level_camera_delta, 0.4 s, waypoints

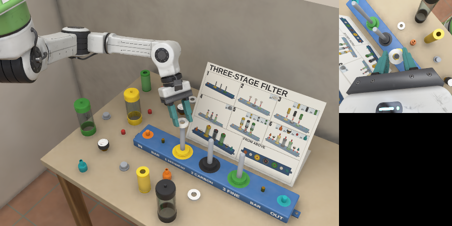R 17 811 848, 22 86 -47, -90 0 -43, 38. Base. Camera 1002, -2 68 74, 100 3 0

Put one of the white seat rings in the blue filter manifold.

R500560500500500500495 B500500500
